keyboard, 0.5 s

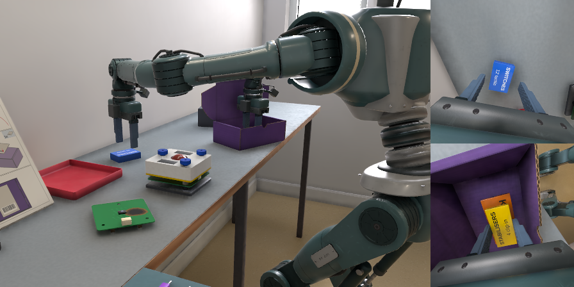R 132 336 1349, 0 100 0, 62 0 -78, 44. L -256 317 1141, 1 100 0, 69 -1 -73, 72. Base. Camera 372, 0 27 96, 100 -2 0

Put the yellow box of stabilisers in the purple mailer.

R> f1 z12
